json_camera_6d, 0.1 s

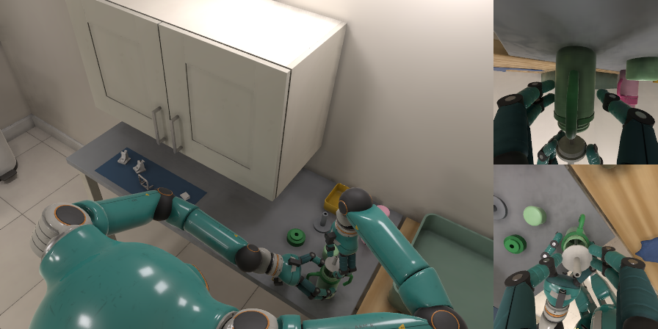R 233 256 1057, -4 72 69, 29 67 -68, 39, tips 0 -28 145, 12 27 146, -12 29 147. L 223 317 1118, 93 29 22, 5 -70 71, 62, tips 0 41 146, 12 -38 147, -12 -38 147. Base. Camera 1063, 3 -71 -70
{"right": {"position": [0.233, 0.256, 1.057], "rotation": [0.956, -0.175, 0.234, 0.290, 0.671, -0.683], "gripper": 0.039, "thumb": [0.000, -0.028, 0.145], "index": [0.012, 0.027, 0.146], "middle": [-0.012, 0.029, 0.147]}, "left": {"position": [0.223, 0.317, 1.118], "rotation": [-0.362, 0.648, 0.670, 0.054, -0.703, 0.709], "gripper": 0.062, "thumb": [0.000, 0.041, 0.146], "index": [0.012, -0.038, 0.147], "middle": [-0.012, -0.038, 0.147]}, "base": [0.000, 0.000, 0.000]}

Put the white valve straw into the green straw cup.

{"right": {"position": [0.232, 0.269, 1.070], "rotation": [0.956, -0.176, 0.233, 0.290, 0.673, -0.681], "gripper": 0.024, "thumb": [0.000, -0.021, 0.143], "index": [0.012, 0.022, 0.145], "middle": [-0.012, 0.022, 0.146]}, "left": {"position": [0.224, 0.317, 1.119], "rotation": [-0.360, 0.647, 0.672, 0.056, -0.704, 0.708], "gripper": 0.053, "thumb": [0.000, 0.036, 0.146], "index": [0.012, -0.033, 0.147], "middle": [-0.012, -0.033, 0.147]}, "base": [0.000, 0.000, 0.000]}
